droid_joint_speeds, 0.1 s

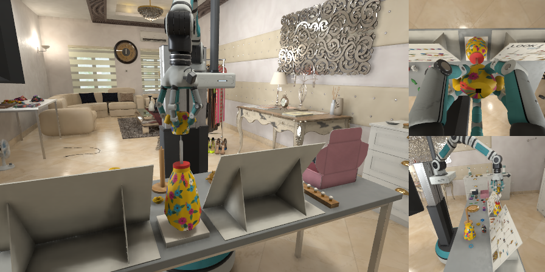R joints 22 47 79 -1 54 123, 650 -240 374, 0 -1 -100, -82 -58 1, 45, tips 0 -34 146, 35 -12 146, 20 27 146, -14 19 146, -29 -9 146. Torso joints 878. Base. Camera 1306 -432 493, -90 37 -24, 38 93 1

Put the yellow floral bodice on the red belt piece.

[0.00, 0.02, 0.09, 0.02, -0.14, -0.06, 0.81, 0.000, 0.000, 0.000, 0.000, 0.000, 0.000, 0.000, 0.000, 0.000, 0.000, 0.000, 0.000, 0.000, 0.000, 0.000, 0.000, 0.000, 0.000, 0.00]
